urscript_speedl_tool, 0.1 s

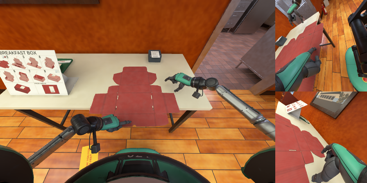R 224 461 416, -31 90 30, -66 -43 62, 55, tips 15 -2 124, 15 92 125, 6 44 74, -10 40 66, -21 39 60. L -133 552 149, -7 100 -5, -84 -9 -54, 0, tips 26 -84 88, 27 -143 97, 5 -40 64, -10 -38 58, -21 -38 54. Base. Head 0 48. Camera 1348, 0 79 62, 100 0 0

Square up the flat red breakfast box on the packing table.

speedl(in_tool([-0.012, 0.049, 0.016, -0.48, 0.13, -0.37]), a=5) # right
rq_move(146) # right
set_thumb([-0.001, 0.050, -0.002]) # right
set_index([0.000, -0.040, -0.002]) # right
set_middle([0.000, 0.000, 0.000]) # right
set_ring([0.000, 0.000, 0.000]) # right
set_little([0.000, 0.000, 0.000]) # right
speedl(in_tool([-0.004, -0.004, 0.053, 0.14, -0.01, 0.00]), a=5) # left
rq_move(255) # left
set_thumb([0.000, 0.000, 0.000]) # left
set_index([0.000, 0.000, 0.000]) # left
set_middle([0.000, 0.000, 0.000]) # left
set_ring([0.000, 0.000, 0.000]) # left
set_little([0.000, 0.000, 0.000]) # left
set_base([0.000, 0.000, 0.00])
set_head([0.00, 0.00])
